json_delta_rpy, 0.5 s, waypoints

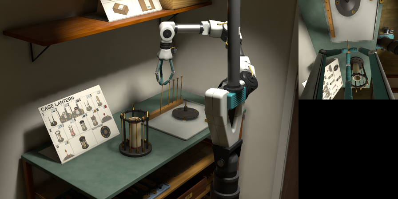R 523 -195 287, 6 1 -100, -80 59 -5, 7, tips 0 -9 198, 9 5 199, -9 5 199. Base. Camera -777 1592 1108, 57 -73 -38, -79 -61 0

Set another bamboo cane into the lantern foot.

{"arm": {"position": {"x": -11.3, "y": 181.3, "z": 126.8}, "rotation": {"roll": 1.2, "pitch": -2.8, "yaw": -1.0}, "grip": 0.00, "thumb": {"thumb_x": 0.0, "thumb_y": 11.6, "thumb_z": -4.1}, "index": {"index_x": -16.3, "index_y": -8.8, "index_z": -6.6}, "middle": {"middle_x": 16.1, "middle_y": -9.3, "middle_z": -6.8}}, "base": {"forward": 0.0, "left": 0.1, "turn_left": 0.0}}
